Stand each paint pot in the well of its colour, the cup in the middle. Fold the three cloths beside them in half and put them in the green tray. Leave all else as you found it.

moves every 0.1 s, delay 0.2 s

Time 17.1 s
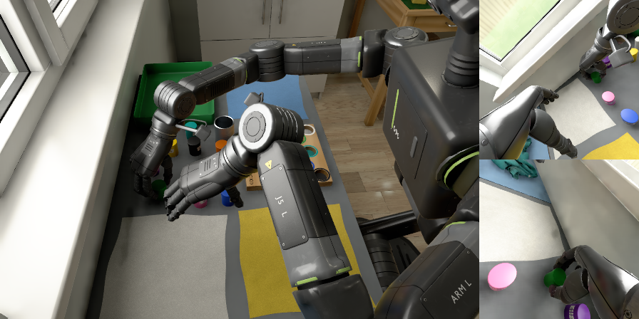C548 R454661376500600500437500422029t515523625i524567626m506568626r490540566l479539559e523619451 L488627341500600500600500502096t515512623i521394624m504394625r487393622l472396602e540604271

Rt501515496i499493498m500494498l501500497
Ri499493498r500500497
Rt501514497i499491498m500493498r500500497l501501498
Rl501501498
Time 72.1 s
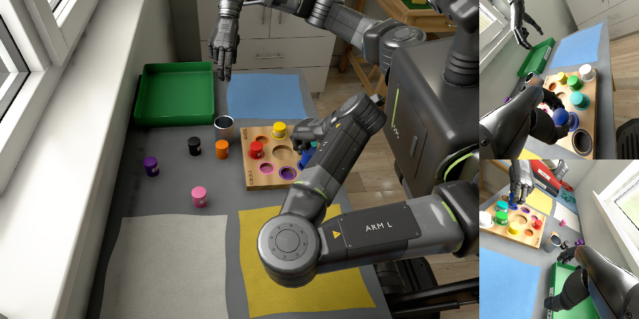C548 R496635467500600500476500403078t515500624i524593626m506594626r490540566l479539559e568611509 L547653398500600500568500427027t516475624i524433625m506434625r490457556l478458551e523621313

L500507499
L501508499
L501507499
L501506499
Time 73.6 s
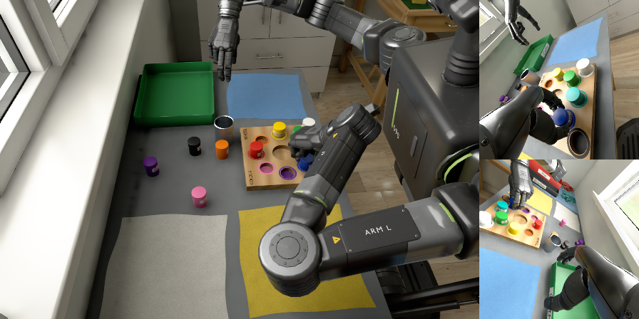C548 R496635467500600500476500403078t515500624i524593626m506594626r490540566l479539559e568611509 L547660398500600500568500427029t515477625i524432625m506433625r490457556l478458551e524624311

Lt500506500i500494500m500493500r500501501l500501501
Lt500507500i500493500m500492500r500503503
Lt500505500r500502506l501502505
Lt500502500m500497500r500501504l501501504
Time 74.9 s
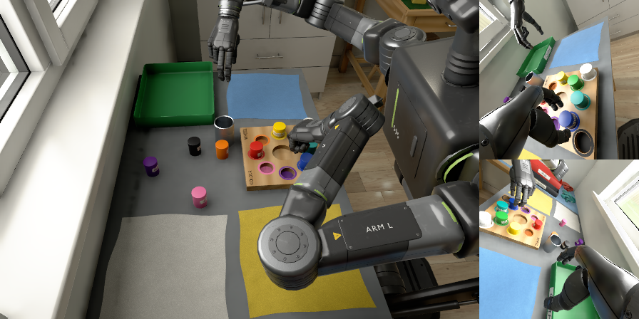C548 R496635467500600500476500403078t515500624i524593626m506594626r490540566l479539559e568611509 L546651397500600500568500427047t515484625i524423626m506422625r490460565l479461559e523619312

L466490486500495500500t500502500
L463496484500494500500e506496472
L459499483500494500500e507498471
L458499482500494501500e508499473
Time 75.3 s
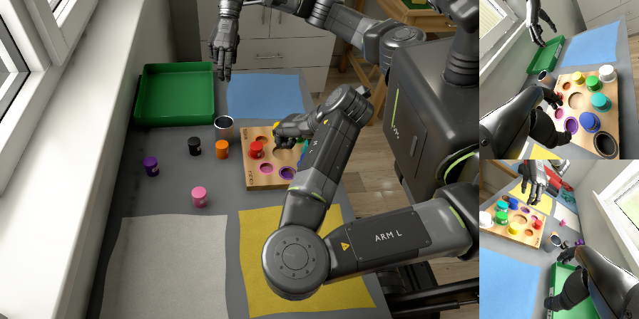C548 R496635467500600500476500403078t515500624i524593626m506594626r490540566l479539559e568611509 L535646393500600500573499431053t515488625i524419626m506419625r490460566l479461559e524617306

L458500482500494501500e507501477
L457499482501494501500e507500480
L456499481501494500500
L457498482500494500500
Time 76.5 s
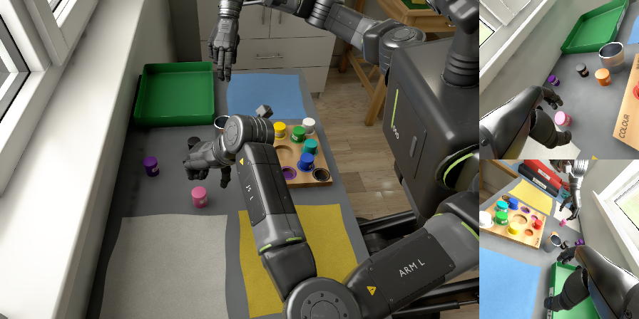C548 R496635467500600500476500403078t515500624i524593626m506594626r490540566l479539559e568611509 L484650373500600500587500451053t515488625i524419626m506419625r490460566l479461559e530617287

L491506495
hold
hold
hold
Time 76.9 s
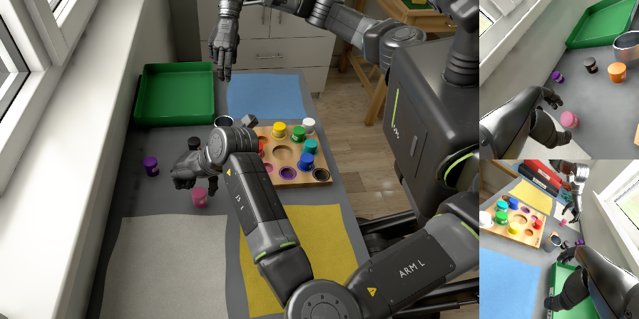C548 R496635467500600500476500403078t515500624i524593626m506594626r490540566l479539559e568611509 L479653371500600500587500451053t515488625i524419626m506419625r490460566l479461559e531618287

hold
L500507499
L500515499
L500520499
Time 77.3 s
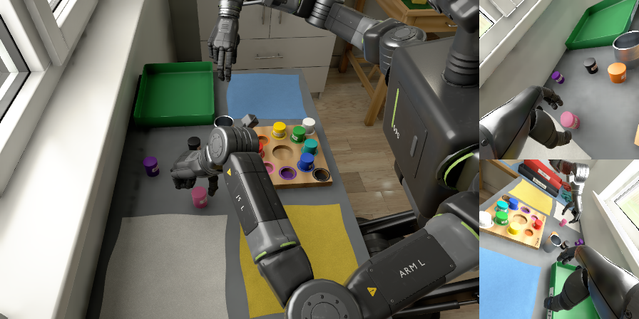C548 R496635467500600500476500403078t515500624i524593626m506594626r490540566l479539559e568611509 L479654371500600500587500451053t515488625i524419626m506419625r490460566l479461559e531619287

L500518500
L501511500
hold
hold
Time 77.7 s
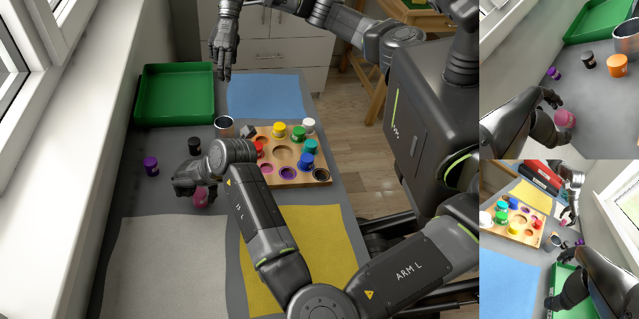C548 R496635467500600500476500403078t515500624i524593626m506594626r490540566l479539559e568611509 L479661371500600500587500451053t515488625i524419626m506419625r490460566l479461559e532623287

hold
Lt500494500i500505500m500505500
hold
Li500505500m500505500
Lt500496500i500506500m500505500
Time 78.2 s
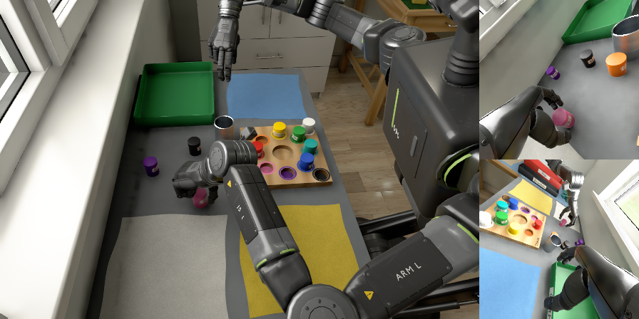C548 R496635467500600500476500403078t515500624i524593626m506594626r490540566l479539559e568611509 L479661371500600500587500451045t515484625i524423626m506423625r490460566l479461559e532623287

Lt500496500i500506500m500505500
Lt500496500i500506500m500505500
Lt500496500i500506500m500505500
Lt500495500i500506500m500505500
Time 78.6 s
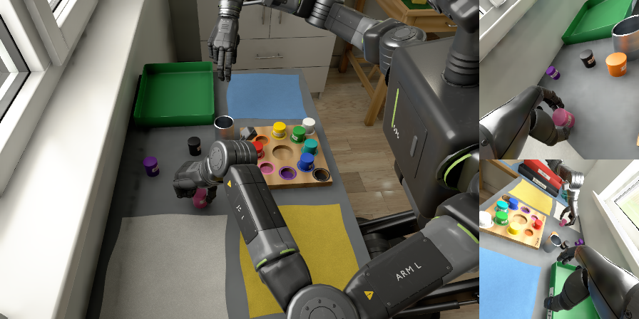C548 R496635467500600500476500403078t515500624i524593626m506594626r490540566l479539559e568611509 L479661371500600500587500451034t515479625i524430626m506429625r490460566l479461559e532623287

Lt500495500i499503500m500505500
Lt500500499i499500500m500505500
Lt500495499i499504499m500501499
Lt501489497i499507498m500503498r500500498l500499499
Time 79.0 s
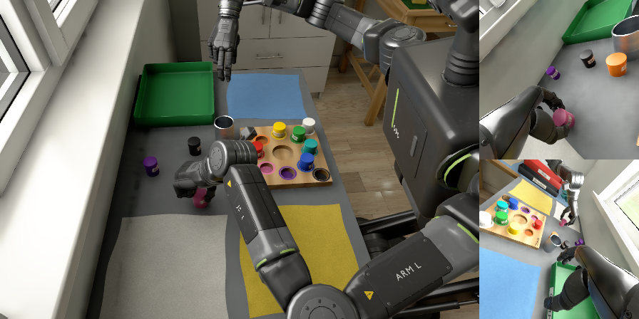C548 R496635467500600500476500403078t515500624i524593626m506594626r490540566l479539559e568611509 L479661371500600500587500451029t515477625i524432626m506433626r490460566l479461559e532623287

Lt501487497r500500497l500500497
Lt501488498m500504499l501500497
Li499507498r500500497l501500497
Lr500500497
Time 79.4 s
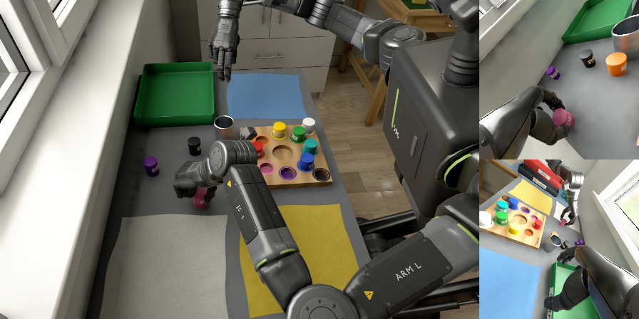C548 R496635467500600500476500403078t515500624i524593626m506594626r490540566l479539559e568611509 L479661371500600500587500451027t515476624i524433626m506433625r491460563l479461557e532623287

Ll500500498
Lr499500497l500500498
Lt501488497m500505498l500500498
L501494499r500499497l500499498
L501486499t501487497i499508498r500499498l500499498
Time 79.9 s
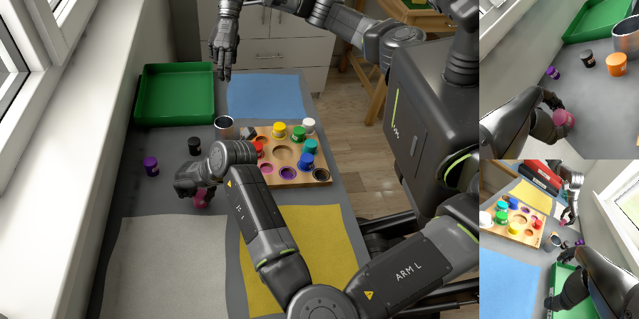C548 R496635467500600500476500403078t515500624i524593626m506594626r490540566l479539559e568611509 L479661371500600500587500451027t515476624i524433625m506433625r490460560l479461554e532623287

L501477499500499500500
L501472500500496500500r500499499l500499499
L507471503500493500500e494484505
L517475509500490500500r500499499l500499499e493485508
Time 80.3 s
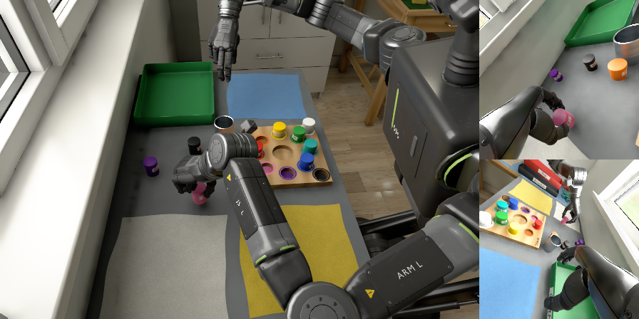C548 R496635467500600500476500403078t515500624i524593626m506594626r490540566l479539559e568611509 L479653371500600500589500453027t515476624i524434625m506433625r490459557l479459552e531619287

L527483514500489500500
L534491519500488500500t501486497m500506498r499499499
L538497521500487500500t501485497i499509498
L539499522500486500500
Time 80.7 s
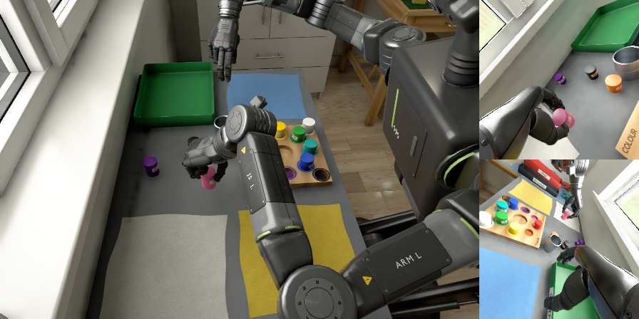C548 R496635467500600500476500403078t515500624i524593626m506594626r490540566l479539559e568611509 L489646377500600500595500468027t515476624i524434625m506433625r490458556l478458551e528615292

L540499522500486499500r500499500e489498533
L540499522500486499500e489488535
L538499521500487500500e490478536
L536498520500488500500e492472536
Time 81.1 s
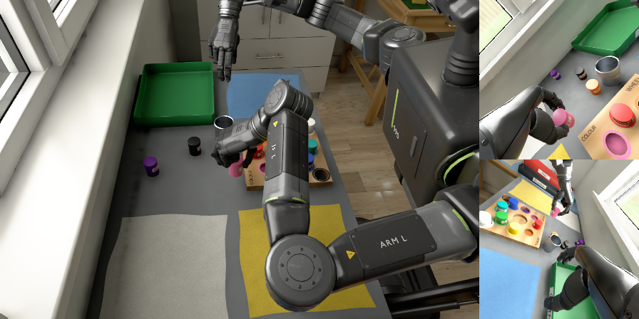C548 R496636467500600500476500403078t515500624i524593626m506594626r490540566l479539559e568611509 L505646386500600500599500487027t514476624i524434626m507433625r490457556l478458551e523614305

L533501518500489500500e495474535
L528506515500491499500e497481530
R501499499 L520512510500495499500e499486522
L511516504e500490512
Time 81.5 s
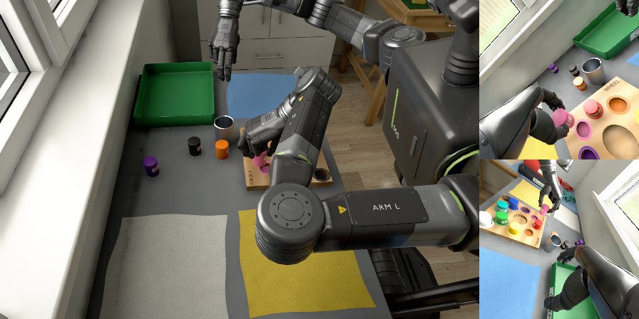C548 R496635467500600500476500403078t515500624i524593626m506594626r490540566l479539559e568611509 L518648394500600500600500503027t514476624i524434626m507433625r490457556l478458551e521604319

L504514501t503485497m499506498e501492506
L502506500500500500500
hold
L501499499
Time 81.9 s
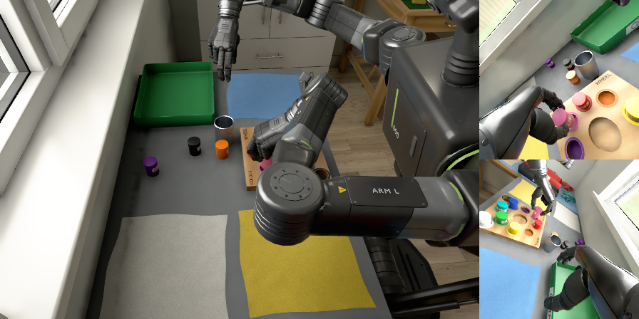C548 R496635467500600500476500403078t515500624i524593626m506594626r490540566l479539559e568611509 L521653395500600500600500505027t515476625i524434626m506433625r490457556l478458551e521601322

hold
hold
L500501499e500497501
L500503499e500494501
L500504499e501493503
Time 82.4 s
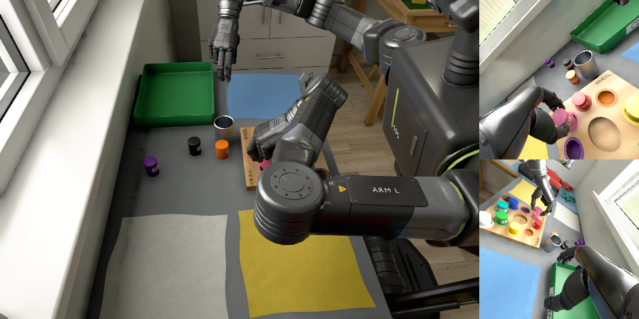C548 R496635467500600500476500403078t515500624i524593626m506594626r490540566l479539559e568611509 L521654395500600500600500505027t516475625i524434626m506433625r490457556l478458551e521600322

L501505499e501494502
L501507499e500498502
L501507499t501485496
L500506499
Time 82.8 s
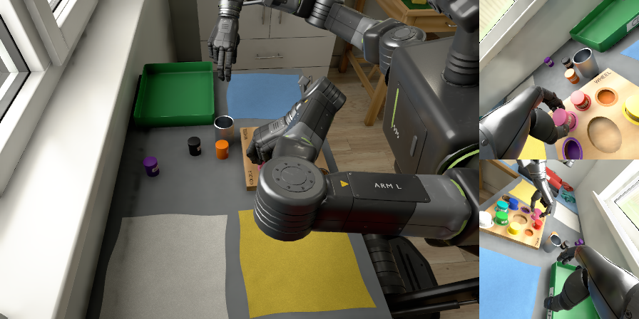C548 R496635467500600500476500403078t515500624i524593626m506594626r490540566l479539559e568611509 L521656395500600500600500505027t516475625i524434626m506433625r490457556l478458551e521598322

L501505500
L501505499
L501503499
hold
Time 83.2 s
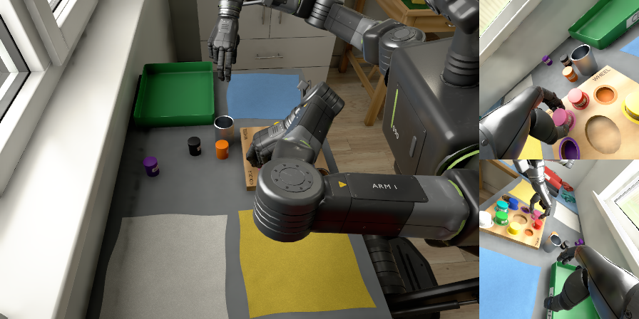C548 R496635467500600500476500403078t515500624i524593626m506594626r490540566l479539559e568611509 L521659396500600500600500505027t515475624i524434626m506433625r490457556l478458551e521599322

hold
Lt500493499i499504499m500503499
Lt500501500i500500501m500501500
Li500499500m500499500
Lt500501500i500498500m500498500
Lt500501500i500498499m500497500
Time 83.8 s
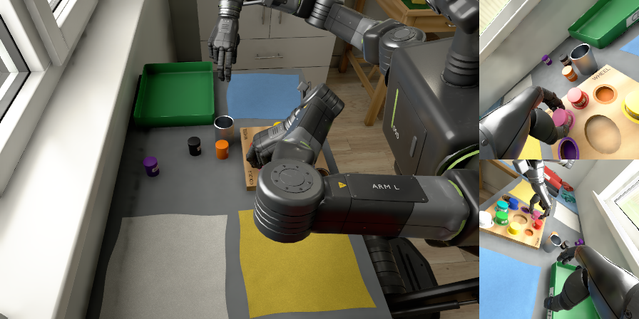C548 R496635467500600500476500403078t515500624i524593626m506594626r490540566l479539559e568611509 L521659396500600500600500505029t515477625i524433626m506433625r490457556l478458551e521600322

Lt500502500i500497500m500497500
Lt500508500i500490500m500492500r500502503l500501503
Lt500506500i500492500r500503504
Lr500502506l501502506
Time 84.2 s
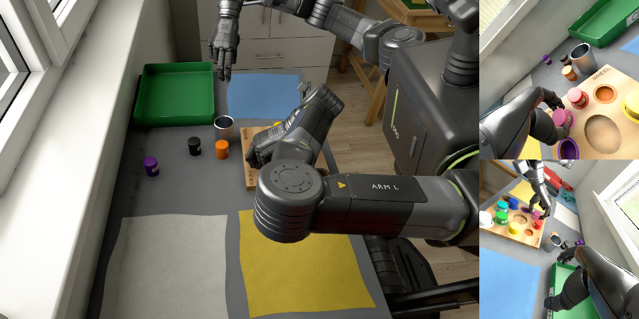C548 R496635467500600500476500403078t515500624i524593626m506594626r490540566l479539559e568611509 L521660395500600500600500505037t515480625i524428626m506428625r490458557l478459551e521600322

Li499499499r500500504l500501504
Lr500500503l500500502
Lr500500502l500500502
L501494499r500500502
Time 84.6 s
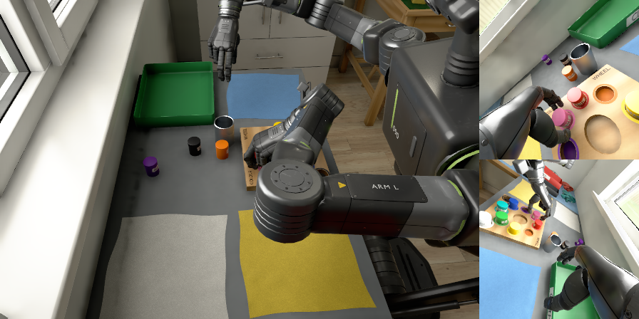C548 R496635467500600500476500403078t515500624i524593626m506594626r490540566l479539559e568611509 L521660395500600500600500505046t515484625i524423625m506423625r490460563l478460557e521600322

L501484499r500500502
L498475501t500502500i500497500m501496500r500500502l501500501
L493469503500502500500l501500501
L482473507500504500500t500502500
L470483512500504500500l500500501e502488501
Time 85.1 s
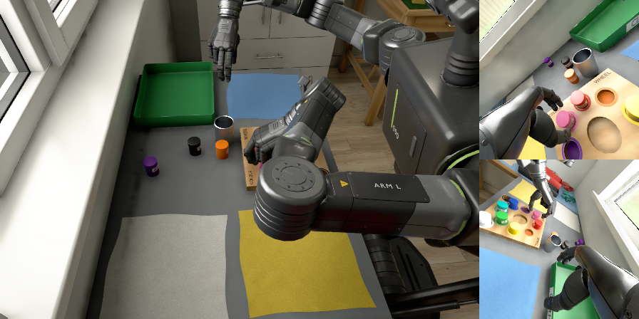C548 R496635467500600500476500403078t515500624i524593626m506594626r490540566l479539559e568611509 L520653396500600500600500505049t515485625i523421625m506421625r490460565l479461559e521595322

L461493516500504500500
L459497519500504500500
L461502519501504500500
L466507518501504501500
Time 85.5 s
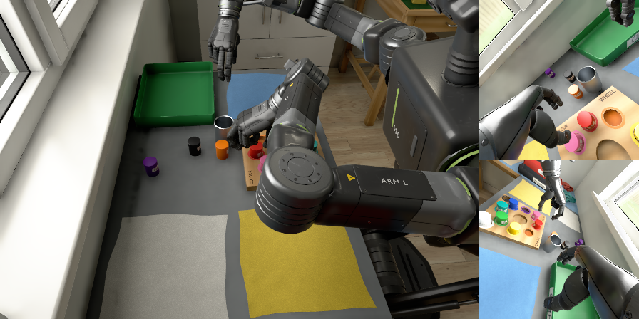C548 R496635467500600500476500403078t515500624i524593626m506594626r490540566l479539559e568611509 L507646402500600499600499499051t515486625i523420625m507419625r490460566l479461560e522593323

L473512517501503501500
L482515515500502501500
L490512510
L497506504e500509505
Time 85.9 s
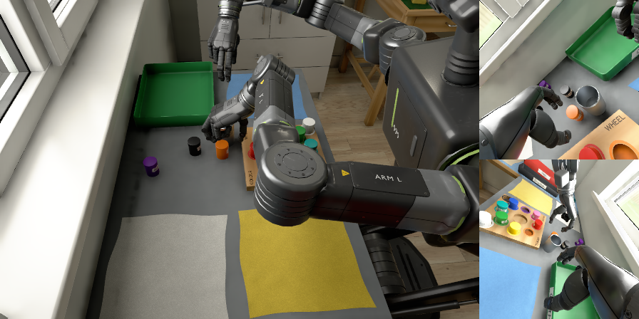C548 R496635467500600500476500403078t515500624i524593626m506594626r490540566l479539559e568611509 L493650409501600500600499494051t515486625i523420625m507419625r490460566l478461560e522597329

L500501500
hold
hold
L501507499e499513500
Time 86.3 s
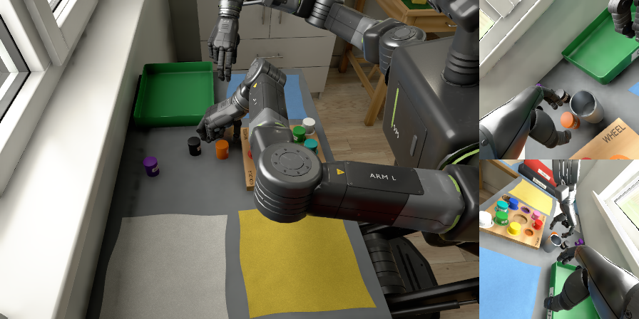C548 R496635467500600500476500403078t515500624i524593626m506594626r490540566l479539559e568611509 L491653412500600499600500493051t515486625i523420625m507419625r490460566l478461560e522599330

L501516499e499523500
L501520500e500523501
L501517500e501514502
L502511500
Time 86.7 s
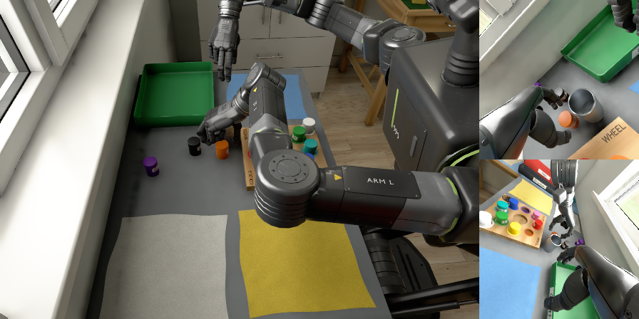C548 R496636467500600500476500403078t515500624i524593626m506594626r490540566l479539559e568612509 L491656411500600499600500493051t515486625i523420625m507419625r490460566l478461560e521604330

hold
hold
Lt500497500i500502500m500503500
Lt500495500i500505500m500505500
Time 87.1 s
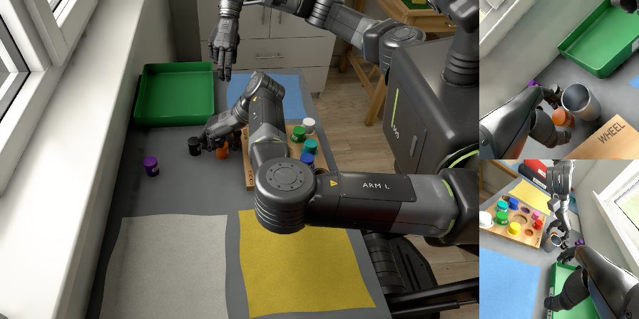C548 R496635467500600500476500403078t515500624i524593626m506594626r490540566l479539559e568611509 L491661412500600500600500493051t515486625i523420625m507419625r490460566l478461560e521608330

Lt500495500
Lt500495500i500505500m500505500
Lt500496500i500504500m500505500
Lt500496500i500504500m500505500
Lt500495499i500504500m500505500
